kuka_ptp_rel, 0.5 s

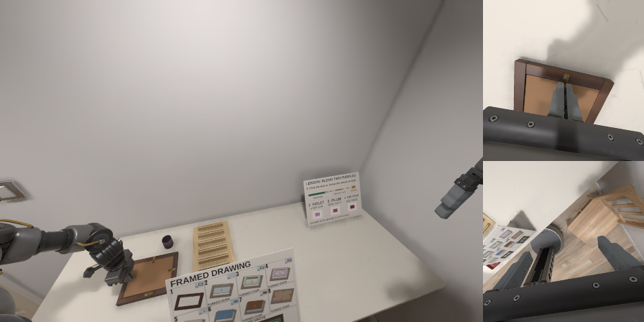R joints -25 141 38 108 -74 42 142, 452 -380 563, 0 0 -100, 0 -100 0, 110. L joints 49 73 -97 88 -43 -10 39, 326 566 34, 0 0 -100, 89 46 0, 2. Torso joints 904. Base. Head 14 32. Camera 137 21 822, 82 21 -53, 25 -97 0

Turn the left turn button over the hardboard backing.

R: PTP_REL {A1 -0.12, A2 0.06, A3 -0.04, A4 -0.17, A5 0.03, A6 0.00, A7 -0.11}
L: PTP_REL {A1 -3.99, A2 4.27, A3 -0.59, A4 -8.17, A5 5.35, A6 8.85, A7 -8.59}
L: GRIP(0.0)
